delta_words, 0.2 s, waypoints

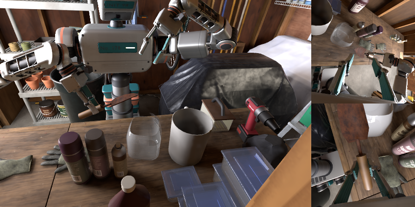R -247 475 611, 45 89 -8, 5 -11 -99, 29. L -11 246 688, -46 75 -47, -83 -55 -6, 60. Camera 642, 3 58 81, 100 -5 0

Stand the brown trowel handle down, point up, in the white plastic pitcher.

R right 26 up 27 near 11 tipaway 2 cw 6 tipright 10 close 28 L left 6 down 19 near 37 tipnear 9 tipleft 9
